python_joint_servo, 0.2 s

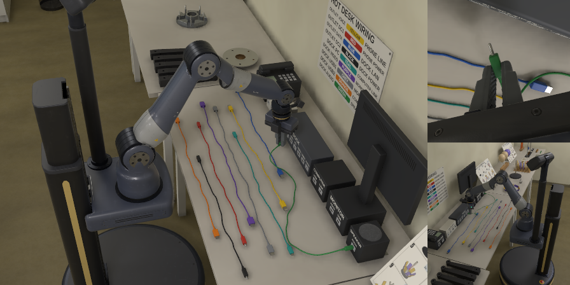R joints -4 43 74 0 58 -32, 592 41 77, 10 1 -99, 58 -81 5, 10. Torso joints 383. Base. Camera -40 -1261 1280, 21 73 -65, 97 -26 2
arm.servo_j([-0.075, 0.742, 1.294, 0.004, 1.004, -0.553])
arm.gripper.move(0.010)
torso.move(0.383)
base.move(0.000, 0.000, 0.000)

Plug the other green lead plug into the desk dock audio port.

arm.servo_j([0.015, 0.756, 1.277, 0.005, 1.016, -0.399])
arm.gripper.move(0.000)
